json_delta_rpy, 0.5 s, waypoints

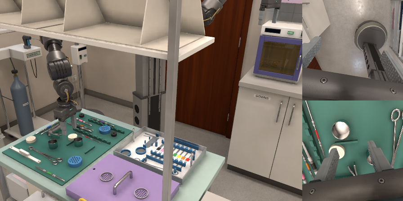R 228 -667 101, 0 0 -100, 52 -85 0, 54. L 399 411 511, 0 0 -100, 0 -100 0, 110. Base. Camera 1314 -957 760, -75 50 -43, 55 83 1

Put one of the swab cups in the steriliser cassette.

{"right": {"position": {"x": -37.0, "y": -72.7, "z": -2.9}, "rotation": {"roll": -0.2, "pitch": -0.1, "yaw": -21.0}}, "left": {"position": {"x": 0.2, "y": -0.2, "z": -0.1}}, "base": {"forward": 0.1, "left": 0.0, "turn_left": 0.0}}
